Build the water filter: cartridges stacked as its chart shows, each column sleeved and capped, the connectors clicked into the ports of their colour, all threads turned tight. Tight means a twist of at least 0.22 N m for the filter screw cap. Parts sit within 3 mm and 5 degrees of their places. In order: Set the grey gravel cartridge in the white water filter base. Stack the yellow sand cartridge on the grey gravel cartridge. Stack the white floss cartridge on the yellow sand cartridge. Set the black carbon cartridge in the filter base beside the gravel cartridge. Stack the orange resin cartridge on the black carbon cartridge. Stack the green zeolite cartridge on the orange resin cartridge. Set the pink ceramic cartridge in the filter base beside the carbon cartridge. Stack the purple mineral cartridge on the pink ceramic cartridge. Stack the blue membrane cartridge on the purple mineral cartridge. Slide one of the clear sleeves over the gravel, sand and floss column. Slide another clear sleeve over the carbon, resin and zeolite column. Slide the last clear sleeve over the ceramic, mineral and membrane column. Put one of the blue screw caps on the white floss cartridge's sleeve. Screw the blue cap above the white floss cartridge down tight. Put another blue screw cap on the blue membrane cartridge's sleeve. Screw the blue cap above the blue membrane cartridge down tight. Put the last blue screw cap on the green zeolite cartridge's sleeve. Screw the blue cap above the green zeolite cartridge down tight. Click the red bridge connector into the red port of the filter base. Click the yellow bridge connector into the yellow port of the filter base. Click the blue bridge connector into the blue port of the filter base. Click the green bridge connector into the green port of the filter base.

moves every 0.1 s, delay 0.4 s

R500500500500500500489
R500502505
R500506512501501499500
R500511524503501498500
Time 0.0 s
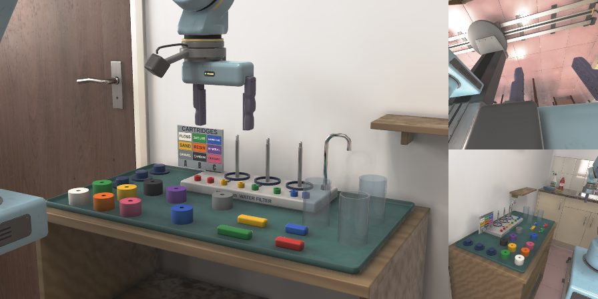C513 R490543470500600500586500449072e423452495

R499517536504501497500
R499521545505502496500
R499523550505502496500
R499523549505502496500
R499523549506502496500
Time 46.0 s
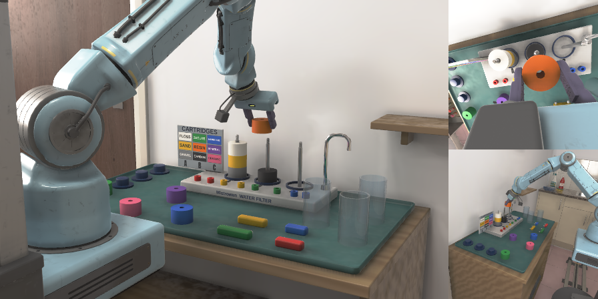C513 R519568611525587542585500448049e498481520

hold
hold
hold
hold
hold
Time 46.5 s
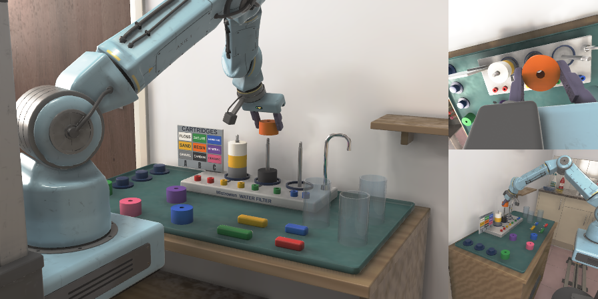C513 R522571616526587542586500448049e501487523

R499505500
R498511501
R499519501
R500524500
R500531500
R500535500
R499531501
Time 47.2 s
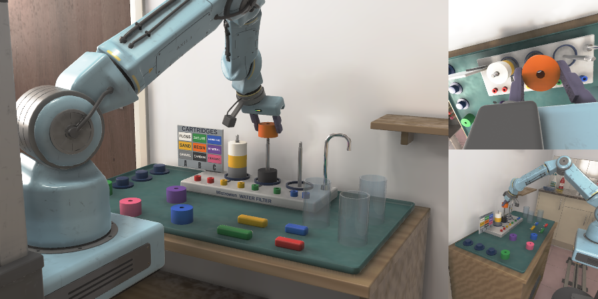C513 R521573616526587542586500448049e501488524

R500525500
R500518500
R500513500500500500512
hold
hold
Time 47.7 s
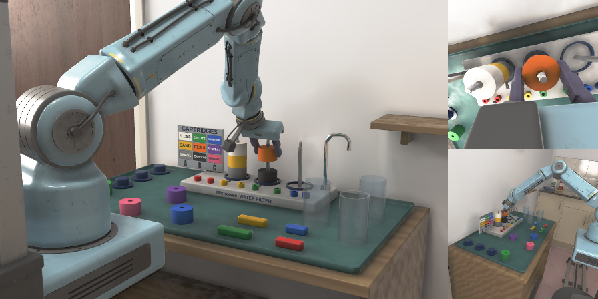C513 R521589616526587542586500448049e501495529

R500500500
hold
hold
hold
R495498498
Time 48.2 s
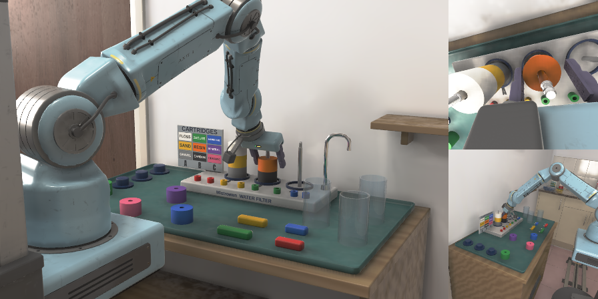C513 R521594616526587542586500448061e501498531

R490495495
R485491485
R481487475
R472486471
R464489474
R454496484
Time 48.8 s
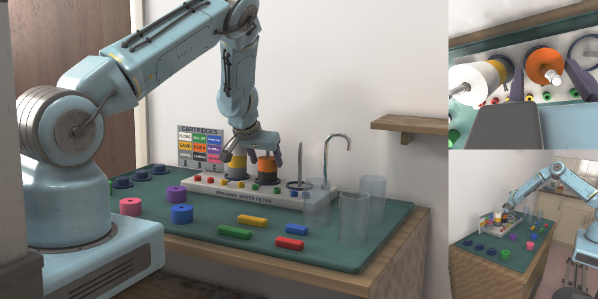C513 R519593614526587542586500448061e500496531

R450502496
R446505503
R446505504e481500515
R446506504
R447506504
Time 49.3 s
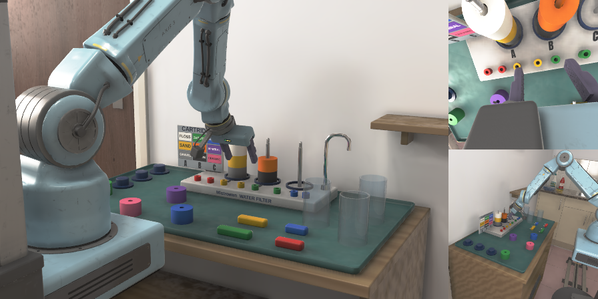C513 R500588603526587543585500448061e489481529

R447505504
R447505504e475504517
R448506504
R447505504
R445505504
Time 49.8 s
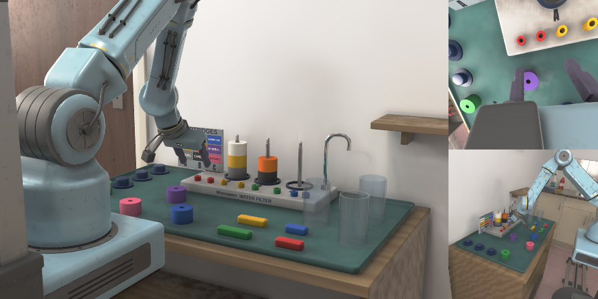C513 R471591605526587543585500448061e477480537

R447505503e470507515
R447506503500500501500
R447505504
R448505504
R451506504
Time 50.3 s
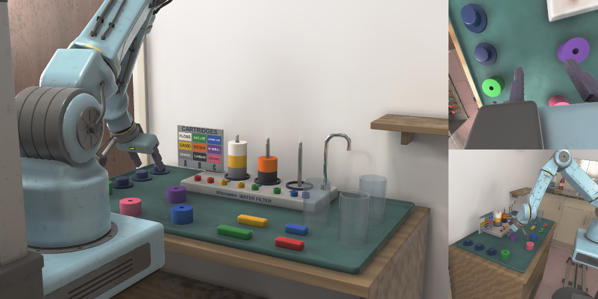C513 R443593607526587543586499448061e460482546

R462510506e476515512
R476514508
R491513508
R498509505
R501505502
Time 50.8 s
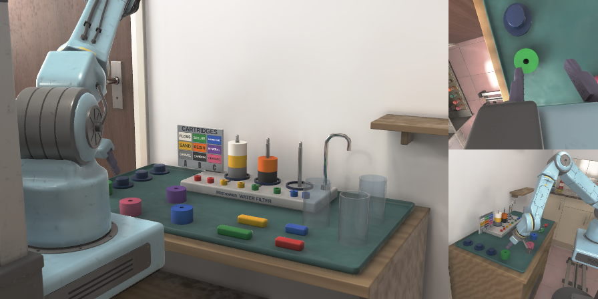C513 R415596609526587543585500448061e442487553

R501503501
hold
hold
hold
R502505503
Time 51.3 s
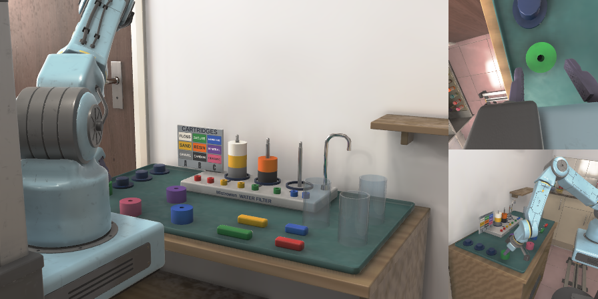C513 R412602611526587543585500448061e438494557

R504511506
R505516508501499500500
R505516508
R506511505500500500500
R506507501
hold
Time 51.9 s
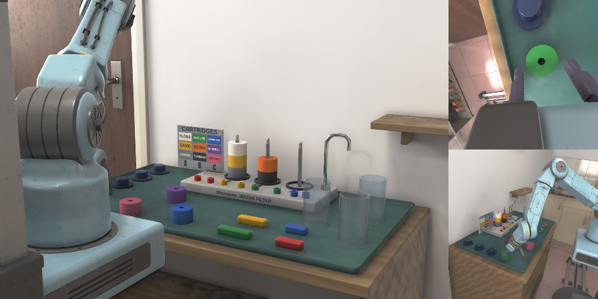C513 R413604613526587543586500448061e438496559

hold
hold
R501500500500500500464
hold
hold
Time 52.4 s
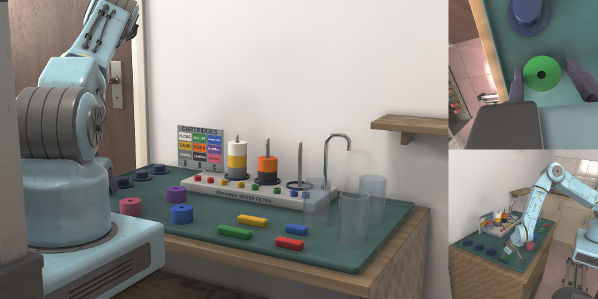C513 R415609615525586543586500449061e440500561

R500500499
hold
hold
hold
hold
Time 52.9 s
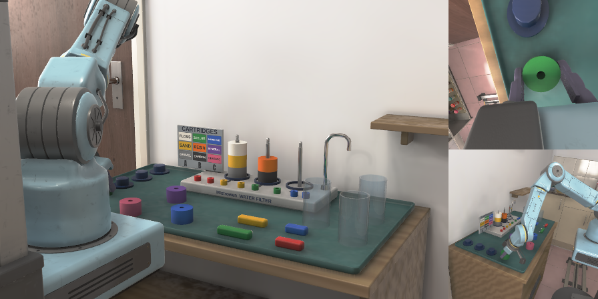C513 R415609615526586543586500449050e440500561

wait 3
R499500501
hold
R500500500
hold
R500498500
R500492500
R501483500e504488494
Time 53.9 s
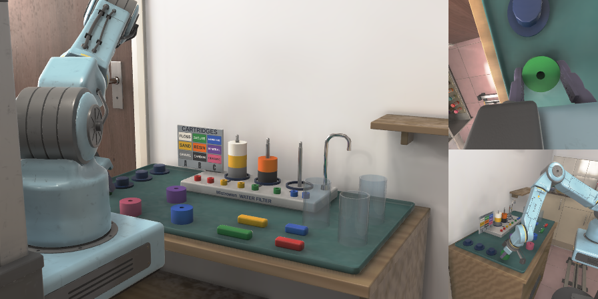C513 R415609615526586543586500449049e440500561

R507470499e509478488
R516461499e515471483
R530463498e523471481
R543473498e529477481
R550481498e533482482
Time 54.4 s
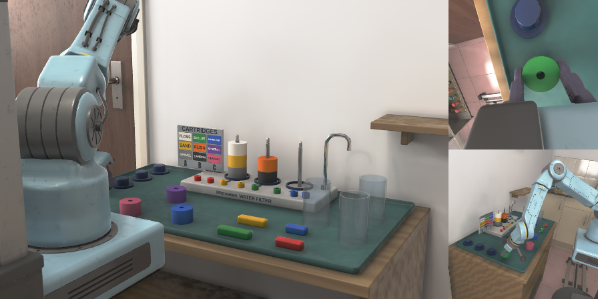C513 R416604615526586543586500449049e440497559

R551485498e533486483
R553486497500500499500e532488482
R553486498
R553485497
R552486497
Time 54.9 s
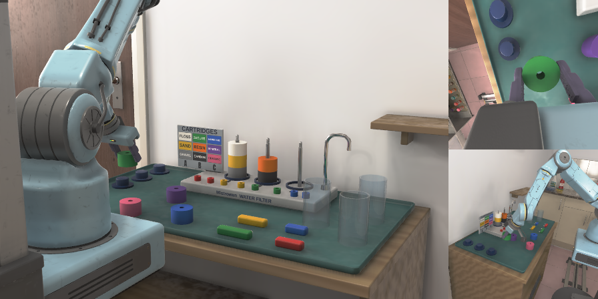C513 R435589614525587543586501449049e453484550

R554486497
R553486498e529495479
R552485498e529497480
R553485497e528498479
R552486497
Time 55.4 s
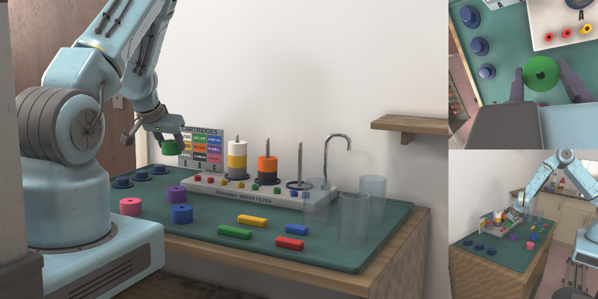C513 R464581612526586543586500449049e469478539

R553486498
R552486498
R551486498
R550487500
R547490504501500499500
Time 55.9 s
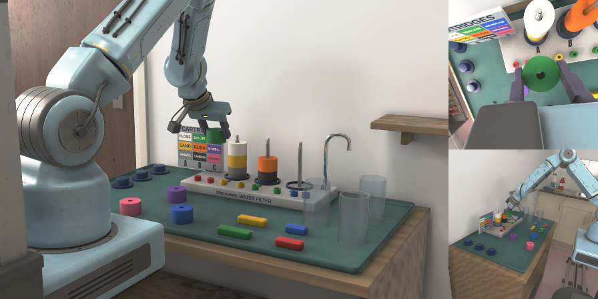C513 R492574611526587543586500449049e484476528

R534497511
R519502517
R509505514
R502506506
R500504501
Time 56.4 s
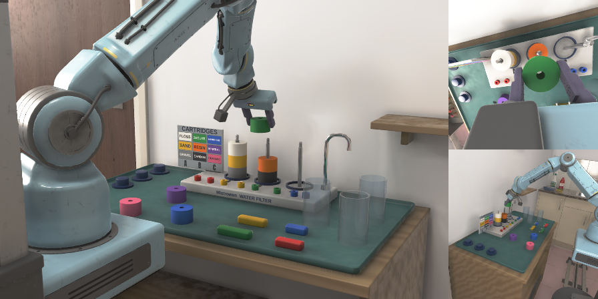C513 R518568612526586544586500449049e499481519

R500502500
hold
hold
hold
R500505500
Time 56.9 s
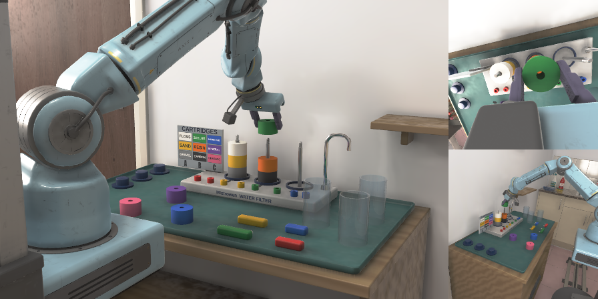C513 R522570616526586544586500449049e502488522

R500512500
R500520500
R500524499
R500526499
R499524500
R499519500
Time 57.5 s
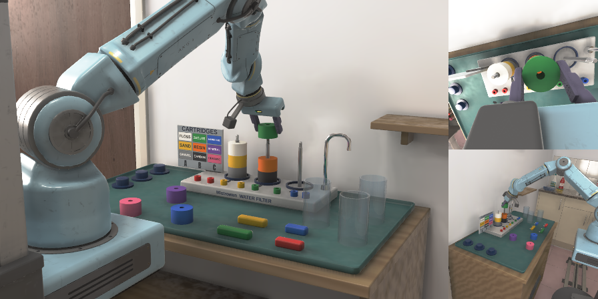C513 R522573616526586544586500449049e502489523

R500513500499500500512
R500506500
hold
hold
hold
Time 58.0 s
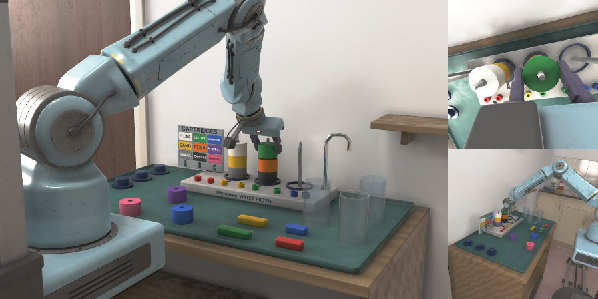C513 R522586616526586544586500449050e503494527

hold
R495498498
R489495494
R484490483
R480486472
R472487465
R463492465e479467488
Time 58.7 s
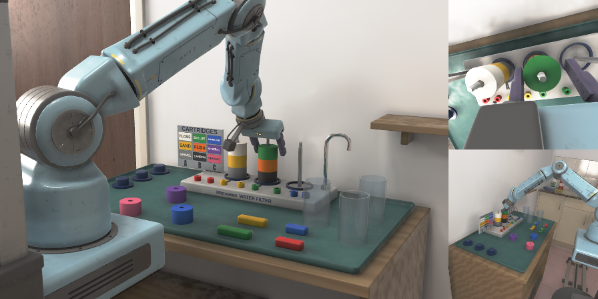C513 R521586616526586543586500449061e503495527

R455501470500500501500
R451508475
R449512479e489494504
R449511479e492498506
R448511479e492500509
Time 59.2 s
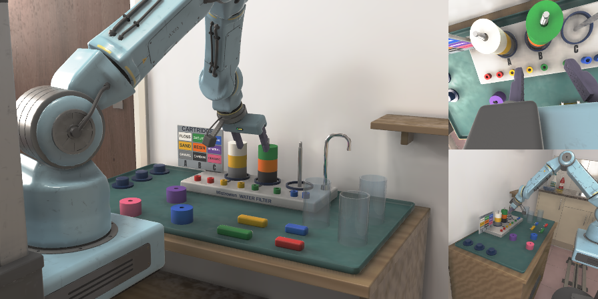C513 R508581602526586543586500449061e494479522

R450511480e490502512
R449512479e487504515
R449511479e483505519
R449512479e480506522
R449512479e476508525
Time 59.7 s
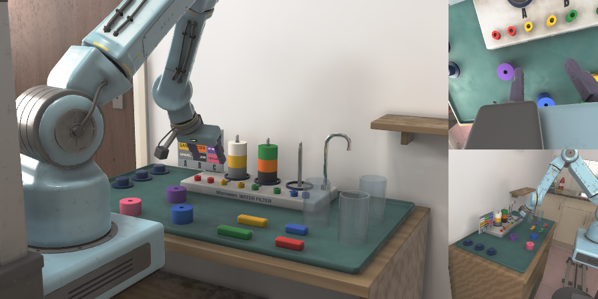C513 R481585589526586544586500449061e487475524

R449511479499501501500e472509526
R452511481e470510526
R462515486
R473518493
R486516499
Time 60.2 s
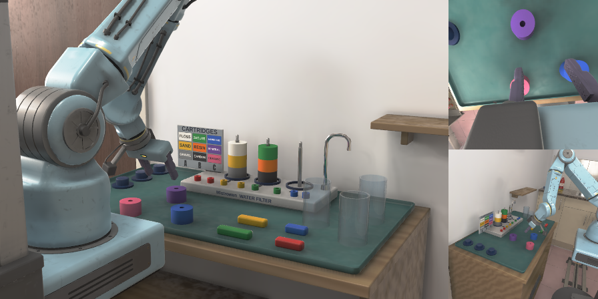C513 R453592578526586544586500449061e477478535

R497511502
R501506502
R501503502
hold
hold
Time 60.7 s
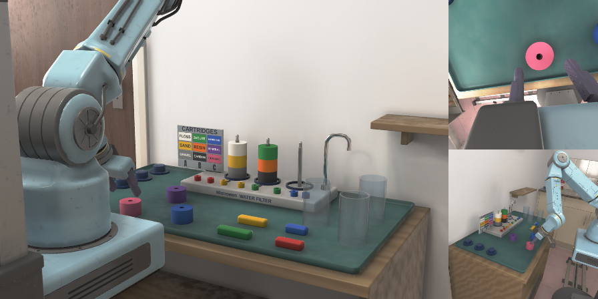C513 R436599572526586543585500448061e465485547

hold
R502506502
R504513505
R505518508500499500500e509520509
R506518508e510521508
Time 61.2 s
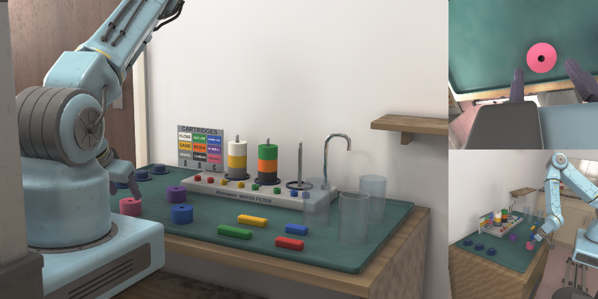C513 R436601572526587543585500448061e466487548

R507513505e508515505
R505506501
R503502499
R502501500
hold
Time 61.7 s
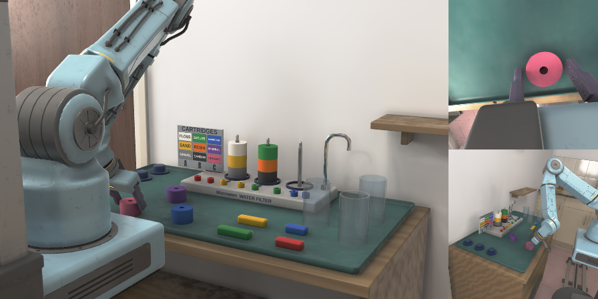C513 R438608576525587543586500449061e469494551

R500500500500500500464
hold
hold
R501500500
hold
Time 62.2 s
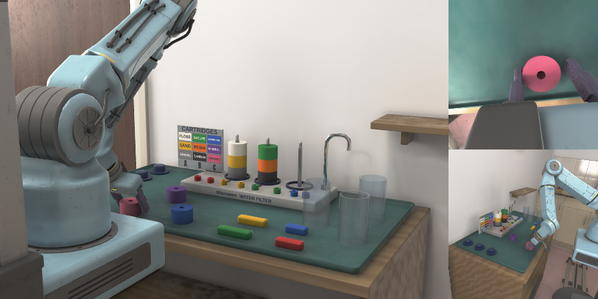C513 R440609576525587543586500449061e470496552

hold
hold
hold
R500492500
R501482500
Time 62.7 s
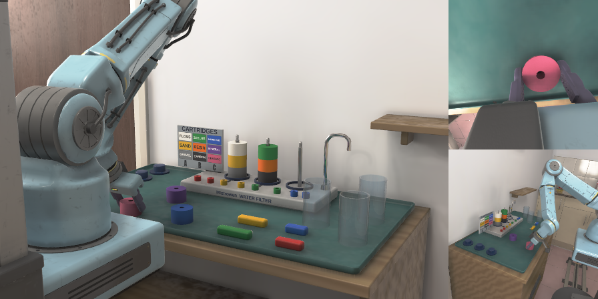C513 R440609576525587543586500449049e470496552

R506470501e501470480
R514462503e506462470
R527464506e515464465
R540473509e521473465
R547481511e525482468
R550484512e524487470
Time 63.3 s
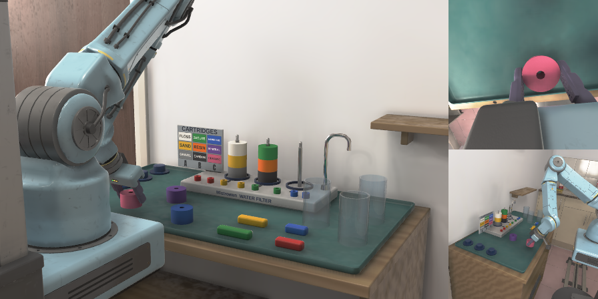C513 R441602576525587543586500449049e470489547

R550485512e521489473
R550486511e517491475
R550486511e513492478
R550486511e510493481
R549485511500500499500e507494484
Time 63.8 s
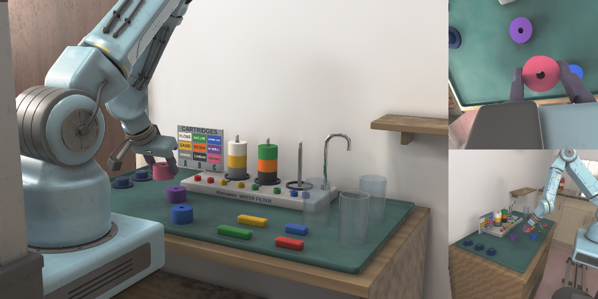C513 R462588581525587543586500449049e481475529

R551485511e506496487
R550486511
R550486512
R549486512e512504492
R550485512e525511487
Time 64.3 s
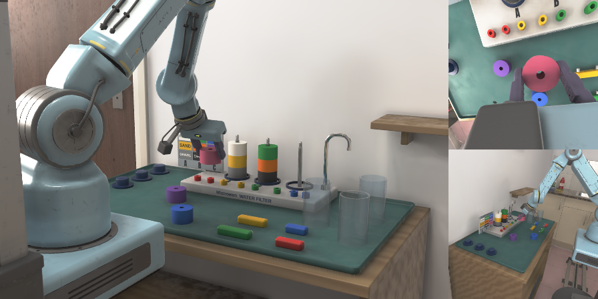C513 R489581587525587543586500449049e488471518

R552485510
R550486511
R547488514501500499500
R542491516
R530497518
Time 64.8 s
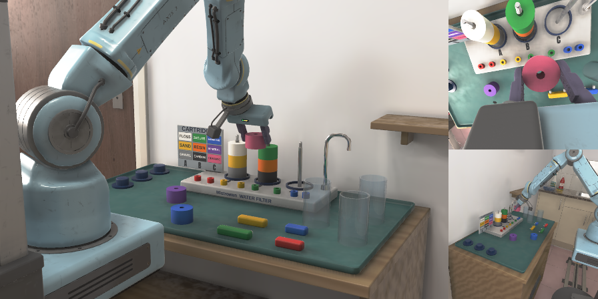C513 R516573593526587543586500449049e494472513

R518503518500500500500
R507506512
R502505505
R500503501
R500502501
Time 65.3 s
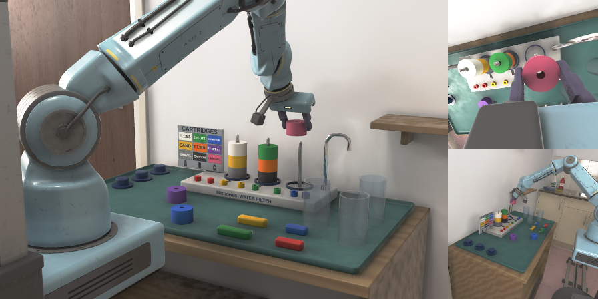C513 R539568601526586543586500449049e509485509

hold
hold
hold
R500505500
R500512501
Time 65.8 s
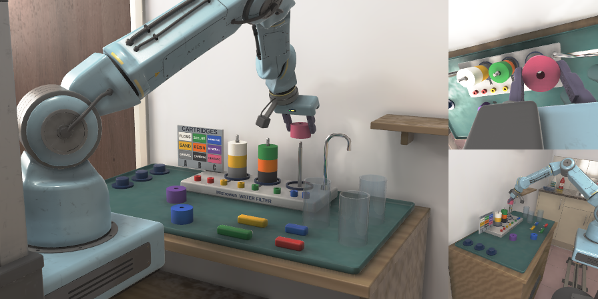C513 R541570604526586543586500449049e511489511

R500518501
R500523501
R500530500
R499536500
R499539500
R500540500
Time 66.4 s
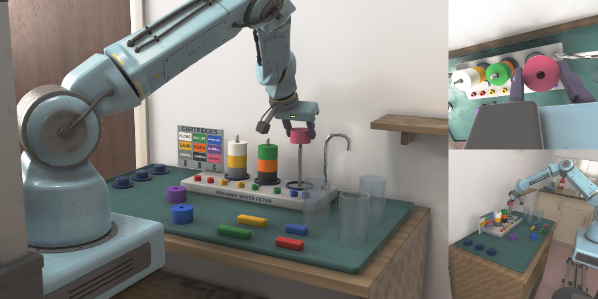C513 R541575605526586543586500449049e511491513

R500534500
R500525500
R500517500
R500512500500500500512
R500506500
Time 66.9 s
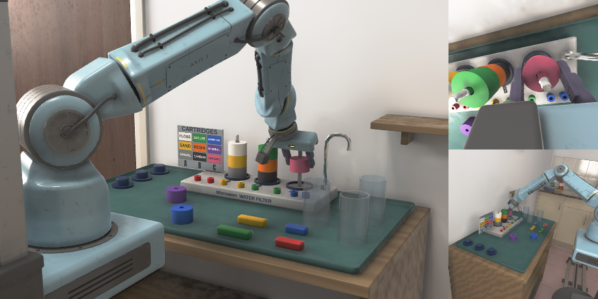C513 R541594605526586543586500449049e513501519

hold
R500500500
hold
hold
hold
